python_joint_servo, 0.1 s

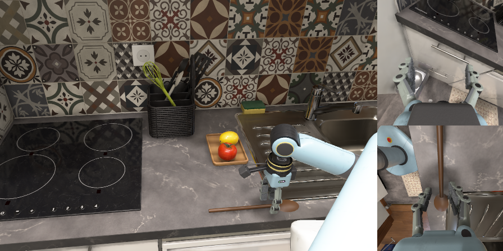R joints -10 44 129 46 -108 161, 294 -359 19, 0 0 -100, 71 -70 0, 41. L joints 14 22 97 52 -60 -19, 593 258 73, 70 -47 -54, -42 -88 21, 104. Torso joints 529. Camera 88 289 718, 52 -65 -56, -78 -63 1
right.servo_j([-0.169, 0.767, 2.244, 0.795, -1.877, 2.817])
right.gripper.move(0.041)
left.servo_j([0.240, 0.379, 1.698, 0.912, -1.055, -0.333])
left.gripper.move(0.104)
torso.move(0.529)

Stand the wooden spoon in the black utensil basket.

right.servo_j([-0.161, 0.747, 2.236, 0.777, -1.887, 2.803])
